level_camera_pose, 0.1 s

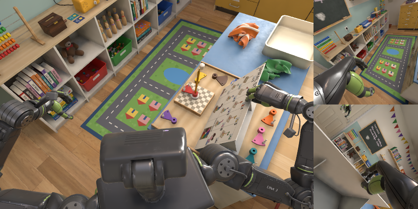R 337 677 453, -22 82 53, -78 -48 41, 0, tips 15 38 124, 27 50 125, 6 50 125, -10 43 56, -22 42 51. L -382 634 404, 32 94 11, 32 1 -95, 63, tips 15 -8 125, 24 -86 126, 6 -86 125, -10 -40 66, -21 -39 59. Base. Camera 1713, -5 84 54, 100 6 0
R584669363478582553422452541000t500500500i500500500m500500500r500500500l500500500 L404659351532594511532501405063t500500500i500500500m500500500r500500500l500500500 B500500500

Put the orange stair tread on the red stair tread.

R586671362479583552422454542000t503535482i492488494m497481487r500499500 L404659351532594512532501405063t500501500
